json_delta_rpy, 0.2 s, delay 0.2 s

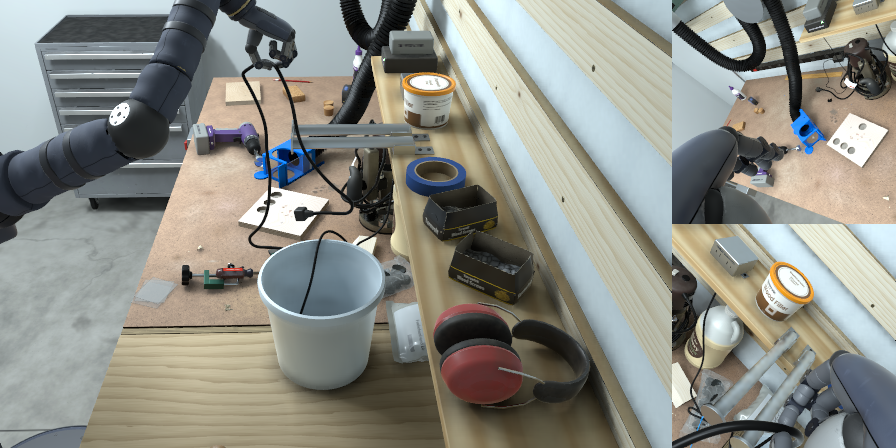R 571 -426 590, -1 0 -100, 85 -52 -1, 0, tips 18 36 106, 19 53 108, 7 45 63, -10 43 56, -22 42 51. L 370 -52 734, 0 0 -100, -100 0 0, 96, tips 15 12 123, 21 -106 124, 4 -106 125, -13 -107 122, -28 -104 102. Camera -212 -1338 1044, 60 57 -56, 69 -72 0

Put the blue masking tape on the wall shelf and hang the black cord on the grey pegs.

{"right": {"position": {"x": 26.3, "y": 5.7, "z": -3.1}, "rotation": {"roll": 0.2, "pitch": -0.4, "yaw": -3.1}}}
